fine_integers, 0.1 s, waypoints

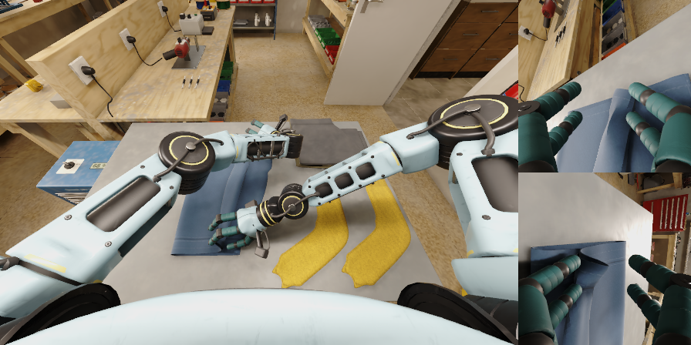R 250 98 182, -22 81 -55, 0 56 83, 49, tips 19 -33 131, 19 33 131, -19 34 131, -19 -35 131. L 654 8 189, 76 46 -45, 1 -71 -71, 49, tips 19 33 131, 19 -32 131, -19 -33 131, -19 33 131. Base. Head 0 55. Camera 126 -1 662, 57 0 -82, 0 -100 0
25011,9783,18243,1598,-25992,-13766,4908,1858,-3269,13107,1857,3259,13081,-1857,3384,13092,-1857,-3464,13126,65406,782,18896,-21691,4099,-10077,4857,1857,3268,13112,1857,-3208,13112,-1857,-3335,13124,-1857,3329,13117,0,0,0,-14,9585

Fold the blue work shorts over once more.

25039,9527,18567,1602,-25994,-13766,5025,1858,-3257,13131,1857,3340,13060,-1857,3362,13113,-1857,-3428,13150,65449,514,19072,-21804,4074,-10030,4976,1857,3294,13062,1857,-3284,13107,-1857,-3353,13126,-1857,3313,13131,6,-12,0,78,9556
